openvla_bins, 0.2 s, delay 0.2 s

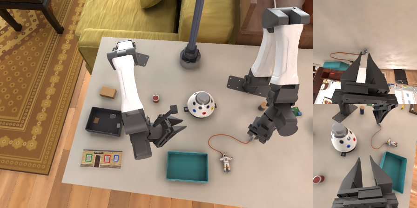R 95 75 840, 78 10 62, 37 72 -59, 27. L 398 130 923, -27 73 63, 77 55 -31, 18. Camera 944, -6 -40 -91

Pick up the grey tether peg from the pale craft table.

128 128 128 128 128 128 92 128 129 130 128 128 127 52
